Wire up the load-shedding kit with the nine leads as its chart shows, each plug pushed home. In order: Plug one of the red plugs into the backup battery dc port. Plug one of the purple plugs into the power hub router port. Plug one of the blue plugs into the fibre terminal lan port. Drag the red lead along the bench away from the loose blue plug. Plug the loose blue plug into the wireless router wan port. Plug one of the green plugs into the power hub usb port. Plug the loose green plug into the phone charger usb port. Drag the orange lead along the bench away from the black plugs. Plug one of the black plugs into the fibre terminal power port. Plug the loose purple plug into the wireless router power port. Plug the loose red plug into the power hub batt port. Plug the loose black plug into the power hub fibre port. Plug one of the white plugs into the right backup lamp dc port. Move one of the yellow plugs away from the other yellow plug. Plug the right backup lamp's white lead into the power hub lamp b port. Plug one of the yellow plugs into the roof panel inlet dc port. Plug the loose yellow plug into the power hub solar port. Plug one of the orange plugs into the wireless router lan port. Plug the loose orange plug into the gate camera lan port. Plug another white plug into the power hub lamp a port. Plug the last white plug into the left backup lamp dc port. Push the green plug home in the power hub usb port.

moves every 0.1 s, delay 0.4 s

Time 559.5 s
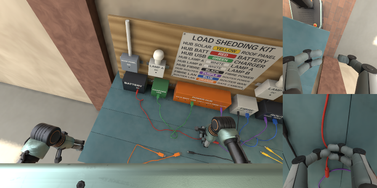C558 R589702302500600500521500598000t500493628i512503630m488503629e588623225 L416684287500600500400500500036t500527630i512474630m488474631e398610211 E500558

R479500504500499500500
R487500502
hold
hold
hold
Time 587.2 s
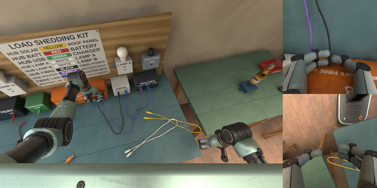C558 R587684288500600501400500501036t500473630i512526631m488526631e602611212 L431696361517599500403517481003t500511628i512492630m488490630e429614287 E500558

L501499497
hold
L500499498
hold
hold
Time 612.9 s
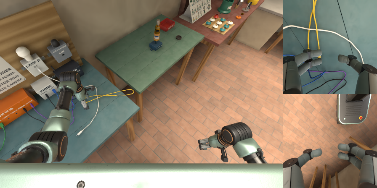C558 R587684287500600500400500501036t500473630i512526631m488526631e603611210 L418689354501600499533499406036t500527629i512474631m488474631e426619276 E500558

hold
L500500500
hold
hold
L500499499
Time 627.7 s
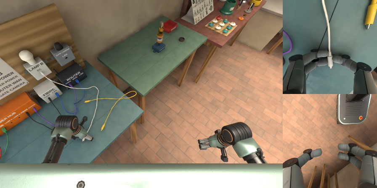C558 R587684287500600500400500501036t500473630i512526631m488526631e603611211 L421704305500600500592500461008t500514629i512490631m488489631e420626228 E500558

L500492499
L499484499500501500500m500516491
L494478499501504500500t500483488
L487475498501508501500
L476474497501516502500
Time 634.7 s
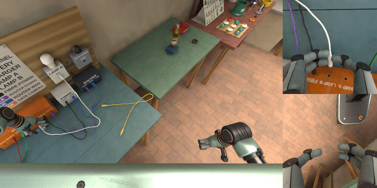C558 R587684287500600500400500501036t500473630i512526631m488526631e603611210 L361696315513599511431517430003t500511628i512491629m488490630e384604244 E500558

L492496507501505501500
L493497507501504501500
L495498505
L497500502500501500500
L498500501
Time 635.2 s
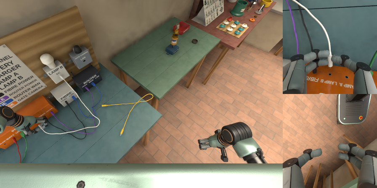C558 R587684287500600500400500501036t500473630i512526631m488526631e603611210 L359695317513599511427517433003t500511628i512491629m488490630e384604246 E500558

L498501502
L498500502
L497498502
L495497504
L492497507
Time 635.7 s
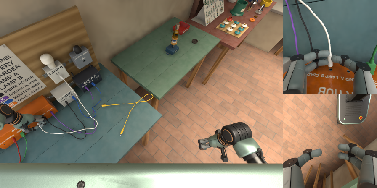C558 R587684287500600500400500501036t500473630i512526631m488526631e603611210 L357695319513599510425517436003t500511628i512491629m488490630e385605250 E500558

L490497510
L489497511
L490497510
Lt500482487i500516491m500517490
hold
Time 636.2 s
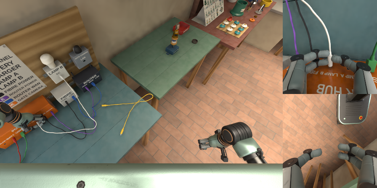C558 R587684287500600500400500501036t500473630i512526631m488526631e603611211 L355695321514599510426517435003t500511628i512491629m488490630e385605255 E500558

hold
L498498502
L502499497
L502499497
L502499497
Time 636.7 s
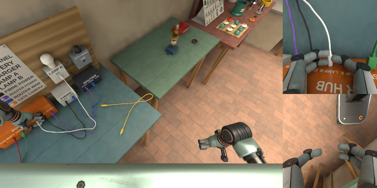C558 R587684287500600501400500501036t500473630i512526631m488526631e602611211 L353695322514599510426517435003t500511628i512492630m488490630e385605258 E500558

hold
hold
hold
hold
L501499498t500484489i500513492m500514491
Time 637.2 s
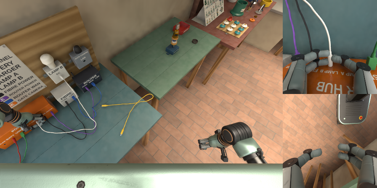C558 R587684287500600500400500501036t500473630i512526631m488526631e604611210 L355695321513599511425517436003t500511628i512492630m488491630e386605253 E500558

L501499499t500496495i500501497m500502496
L502498498t500510500i500487500m500489500
L502497497t500516502i500485500m500485500
L504489493500500501500t500517503i500483501m500484501
L507481489499500502500t500509502i500491501m500491501
L517480480496500505500t500502501
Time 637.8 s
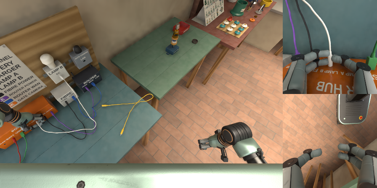C558 R587684287500600500400500501036t500473630i512526631m488526631e603611210 L355695321513599510425517436005t500512628i512491629m488489630e385605253 E500558

L529484473494500507500t500499499
L539483475494494507500
L545477482494486506500
L547474496496476503500
L548474509498468501500
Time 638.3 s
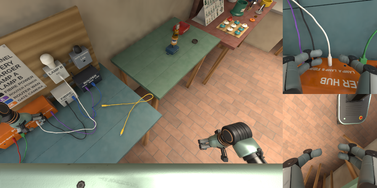C558 R587684287500600500400500501036t500473630i512526631m488526631e603611210 L360689315508599507425510435037t500528630i512474630m488474631e380600239 E500558

L546482517499464500500
L547490519500462499500
L547496518500462499500
L548498518500462500500
L548499518500462500500
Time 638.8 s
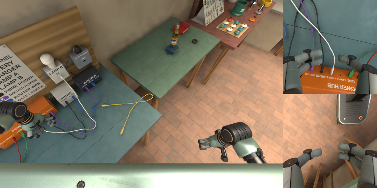C558 R587684287500600500400500501036t500473630i512526631m488526631e603611211 L383678311499600500454500411036t500527629i512474630m488474631e381602235 E500558

L547499517500463500500
L546500517500463500500
L547501517500462500500
L546505516500463500500
L547510516500463500500
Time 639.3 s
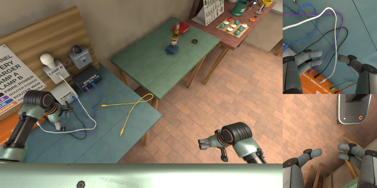C558 R587684287500600500400500501036t500473630i512526631m488526631e603611210 L407676321500600500521500402036t500527629i512474630m488474631e404620242 E500558

L545518516500464500500
L541524515500467500500
L532523511500474500500
L522519508501482500500
L511511504501490500500
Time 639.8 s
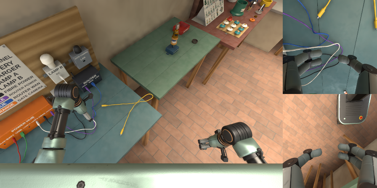C558 R587684287500600500400500501036t500473630i512526631m488526631e603611210 L432679330500600500578500437036t500527629i512474630m488474631e433628252 E500558

L504504500
hold
hold
hold
hold
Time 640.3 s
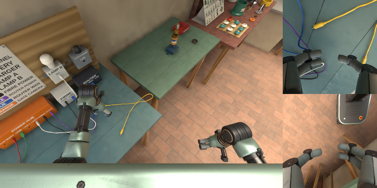C558 R587684287500600500400500501036t500473630i512526631m488526631e603611210 L444689335500600500595500468036t500527629i512474630m488474631e443628255 E500558

hold
L498500500
hold
L498499499
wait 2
B499498500
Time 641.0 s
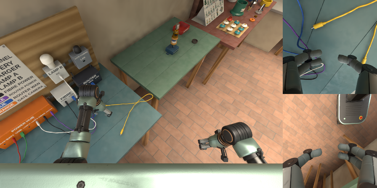C558 R587684287500600500400500501036t500473630i512526631m488526631e603611210 L444689335500600500595500468036t500527629i512474630m488474631e443628255 E500558

B493490500
B485477501
B476464501
B471456501
B468452501
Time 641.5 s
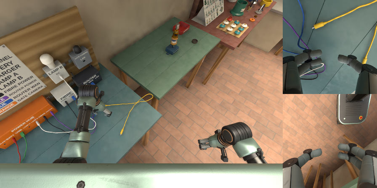C558 R587684287500600500400500501036t500473630i512526631m488526631e604611209 L444689334500600500595499468036t500527629i512474630m488474631e444628254 E500558

B470453501
B474460501
B481471501
B490485500
hold
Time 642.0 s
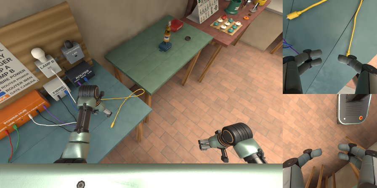C558 R587684287500600500400500501036t500473630i512526631m488526631e604611209 L444689334500600500595500468036t500527629i512474630m488474631e444628254 E500558

hold
hold
hold
hold
hold
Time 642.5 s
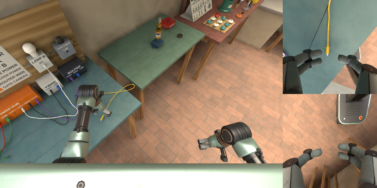C558 R586684287500600500400500501036t500473630i512526631m488526631e601612211 L443689335500600500595500468036t500527629i512474630m488474631e441628256 E500558

hold
hold
hold
hold
L499509499t500495500i500505500m500505500
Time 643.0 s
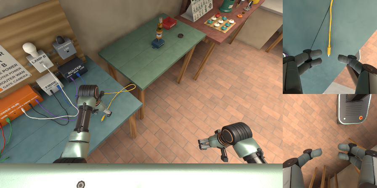C558 R587684287500600500400500501036t500473630i512526631m488526631e602611210 L444689335500600500595500468036t500527629i512474630m488474631e442628255 E500558

L498518499
L497522499i500505500m500505500
L497522499t500498500i500504500m500504500
L498521499t500498500
L499517500t500502500i500501500m500501500
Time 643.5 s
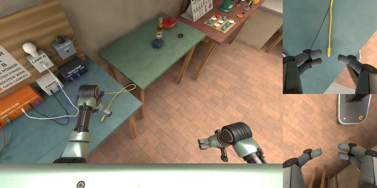C558 R587684287500600500400500501036t500473630i512526631m488526631e603611210 L444692334500600500595500468032t500525629i512476630m488476631e443628255 E500558

L500513500t500498499i500503499m500504499
L500510499t500498500i500500501m500501500
Lt500496499i500503499m500503499
L500502498t500499501i500499501m500498501
Li500498501
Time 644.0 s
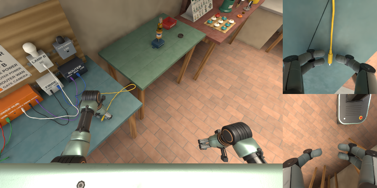C558 R587684287500600500400500501036t500473630i512526631m488526631e603611210 L443703335500600500595500468025t500523629i512481630m488481631e442628257 E500558

hold
Lt500497501i500503501m500503501
Lt500496501i500504501m500504501
hold
Lt500496500i500505500m500505500
Li500505500m500505500
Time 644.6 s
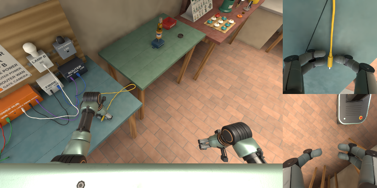C558 R587684287500600500400500501036t500473630i512526631m488526631e603611211 L443704335500600500595500468019t500519629i512482630m488482630e442628258 E500558

Lt500497500
Lt500502501i500504501m500499501
Lt500501500i500499500m500500501
Lt500494496i500505497m500505497
Lt500486491i500510494m500511494
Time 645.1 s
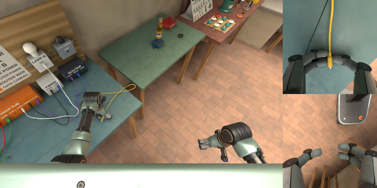C558 R587684287500600500400500501036t500473630i512526631m488526631e603611211 L443704335500600500595500468008t500514629i512489630m488489630e442628258 E500558

L500500498t500481487i500515491m500516491
L500493498t500483489
L500484497500501500500
L500476495500504499500t500483489i500514492m500516492
L500473490500508497500m500516491
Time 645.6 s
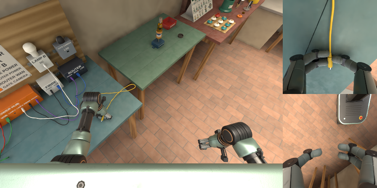C558 R587684287500600500400500501036t500473630i512526631m488526631e603611210 L443704335500600500595500468004t500511627i512491629m488490629e442627258 E500558

L499470481498516493500i500515491
L498468474497524491500
L493470473496531492500
L487475477496535495500
L481481482497537499500
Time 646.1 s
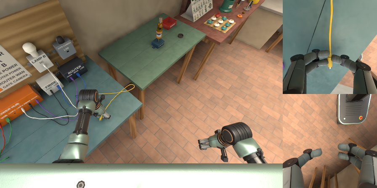C558 R587684287500600500400500501036t500473630i512526631m488526631e603611210 L443693331505600499590495456003t500511628i512492629m488490630e440629252 E500558

L476488487498537502500
L474493490499537504500
L472495492501537505500
L473495491503537505500
L475495491503536504500
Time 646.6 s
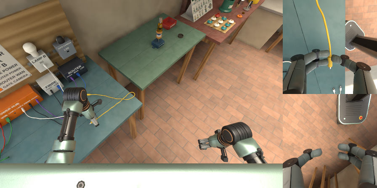C558 R587684287500600500400500501036t500473630i512526631m488526631e603611210 L436681320507599489547487413003t500511628i512492629m488490630e431628247 E500558

L481494491503537504500
L488494491504537503500
L498492491505537503500
L506491491505536502500
L516489491505537501500
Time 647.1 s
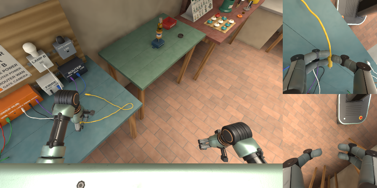C558 R587684287500600500400500501036t500473630i512526631m488526631e603611210 L423679316492599494483493402003t500511628i512492629m488490630e424627241 E500558

L523488492505537501500
L528488491505538500500
L529488491505537499500
L528488492505537498500
L526488493505535498500
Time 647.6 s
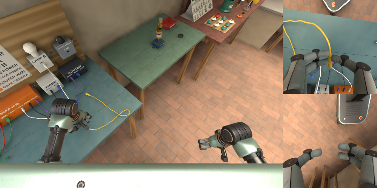C558 R587684287500600500400500501036t500473630i512526631m488526631e603611210 L427674312490599510425499433003t500511628i512492629m488490630e427627228 E500558

L522490494504530498500
L516493495503522498500
L508496497501512499500
L502498498500504499500t500482487i500515491m500517490
hold
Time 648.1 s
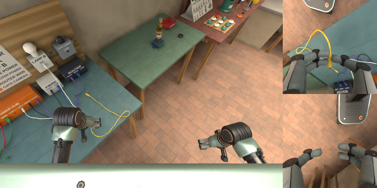C558 R587684287500600500400500501036t500473630i512526631m488526631e603611211 L442668309503598521401505491003t500511628i512492629m488490630e437626219 E500558

hold
hold
B501504504
B502512511
B503521519
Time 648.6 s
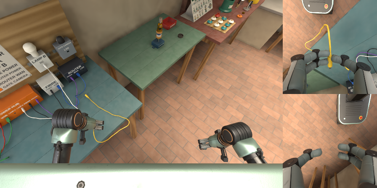C558 R587684287500600500400500501036t500473630i512526631m488526631e603611210 L444667308507597522400506502003t500511628i512492630m488490630e437626218 E500558

B504529526
B506537534
B507546542
B507552547
L499500500 B508557552
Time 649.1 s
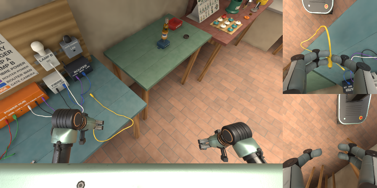C558 R586685287500600500400500501036t500473630i512526631m488526631e601611211 L443667308506597522400506502003t500511628i512492630m488490630e435626218 E500558

B508563557
B508568562
B508569563
B509571565
B509571566
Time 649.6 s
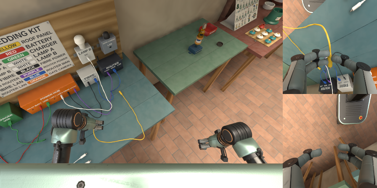C558 R586685287500600500400500501036t500473630i512526631m488526631e601611210 L443667308506597522400506502003t500511628i512492630m488490630e436626218 E500558

B508573567
B508570564
B508568562
B508564559
B507559555
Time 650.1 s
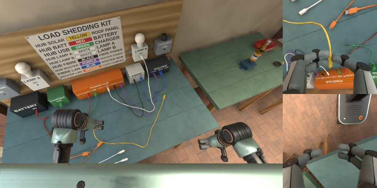C558 R587684287500600500400500501036t500473630i512526631m488526631e603611210 L444667308507597522400506502003t500511628i512492630m488490630e437626217 E500558

B507554550
B507547543
B506541538
B505533530
B504524523
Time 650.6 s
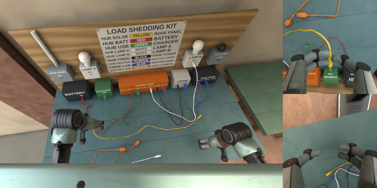C558 R588684287501600500400501501036t500473630i512526631m488526631e604611210 L445667308507597522400507502003t500511628i512492630m488490630e439626217 E500558

B503515514
B501507507
hold
hold
hold
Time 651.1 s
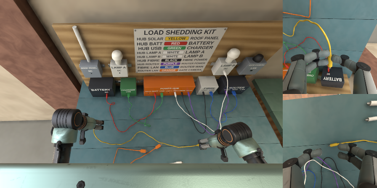C558 R588684287501600500400501501036t500473630i512526631m488526631e604611210 L445667308507597522400507502003t500511628i512492630m488490630e439626217 E500558

hold
hold
L496498511
L494496524499500501500
L492494538499499502500
